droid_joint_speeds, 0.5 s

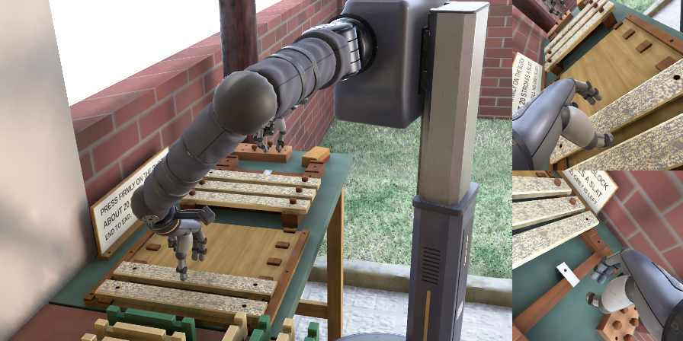R joints 52 54 -82 120 36 -50 40, 448 -136 81, 0 0 -100, 81 59 0, 23, tips 16 28 125, 23 66 125, 6 66 125, -10 40 66, -21 39 59. L joints 81 97 -125 99 135 -45 -107, 283 453 46, 0 0 -100, -28 96 0, 61, tips 15 -8 124, 24 -85 125, 7 -85 125, -10 -40 66, -22 -39 59. Torso joints 773. Base. Camera -424 1211 691, 52 -76 -39, -83 -55 -5

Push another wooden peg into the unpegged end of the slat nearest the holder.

[0.08, -0.07, 0.15, -0.56, 0.14, 0.03, 0.12, 0.76, 0.000, 0.000, 0.000, 0.000, 0.000, 0.000, 0.000, 0.000, 0.000, 0.000, 0.000, 0.000, 0.000, 0.000, 0.000, 0.00, 0.00, 0.00, 0.00, 0.00, 0.00, -0.01, 0.36, 0.000, 0.000, 0.000, 0.000, 0.000, 0.000, 0.000, 0.000, 0.000, 0.000, 0.000, 0.000, 0.000, 0.000, 0.000, 0.002, 0.000, 0.000, 0.000]
